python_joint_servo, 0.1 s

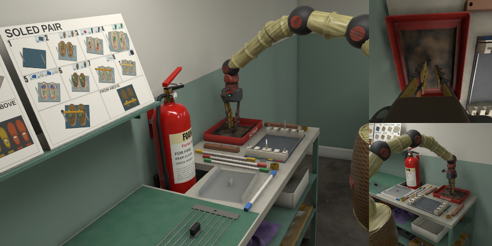R joints 32 47 21 57 0 55 76, 673 -403 57, 1 0 -100, -95 31 -1, 22. Torso joints 210. Base. Camera 462 1263 645, 25 -91 -32, -97 -23 -9
arm.servo_j([0.561, 0.814, 0.373, 0.987, 0.001, 0.954, 1.326])
arm.gripper.move(0.022)
torso.move(0.210)
base.move(0.000, 0.000, 0.000)

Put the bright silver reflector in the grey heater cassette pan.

arm.servo_j([0.526, 0.736, 0.397, 1.057, 0.001, 0.940, 1.352])
